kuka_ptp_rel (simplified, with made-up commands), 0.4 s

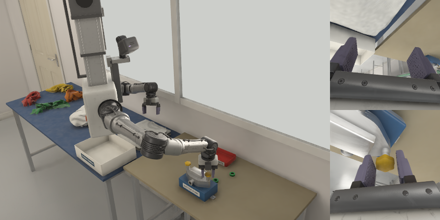R joints 100 71 -121 97 91 -68 136, 475 -481 143, 0 0 -100, 94 -35 0, 40. L joints 33 57 -39 136 85 -95 117, 326 221 190, -13 -32 -94, 79 -61 9, 94. Torso joints 423. Base. Camera -3 -1705 1173, 19 87 -45, 97 -25 -6

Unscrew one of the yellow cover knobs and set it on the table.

R: PTP_REL {A1 -0.08, A2 -0.02, A3 0.14, A4 -0.07, A5 0.00, A6 -0.07, A7 1.60}
R: GRIP(19.9)
